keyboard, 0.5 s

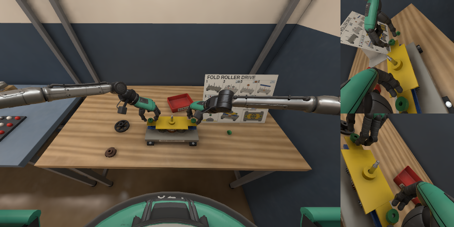R 124 463 371, 2 100 -1, -53 2 85, 35, tips 15 22 125, 24 72 125, 6 72 126, -9 40 65, -21 39 59. L -105 464 375, -1 100 0, -98 -1 -19, 35, tips 16 -22 124, 24 -72 126, 6 -72 125, -10 -41 65, -22 -40 58. Base. Head 0 47. Camera 605, 0 75 66, 100 0 0

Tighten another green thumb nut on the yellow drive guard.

R> f1 w1 q30 L> a2 s1 q29 little 0 0 1
